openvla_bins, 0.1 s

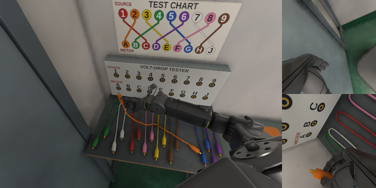R -92 27 669, -97 -24 5, -6 42 91, 12, tips 13 28 104, 20 52 104, 5 54 105, -9 36 47, -18 35 43. L -232 614 495, 9 88 46, 37 40 -84, 81, tips 13 10 103, 18 -89 104, 3 -90 105, -11 -90 102, -24 -88 86. Base. Head -26 47. Camera 1573, 0 -68 -73

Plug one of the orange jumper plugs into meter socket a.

121 129 141 116 140 141 0 128 128 128 128 128 128 128 128 128 128 128 128 128 128 128 128 128 128 128 128 128 255 128 128 128 128 128 128 128 128 128 128 128 128 128 128 128 128 128 128 128 128
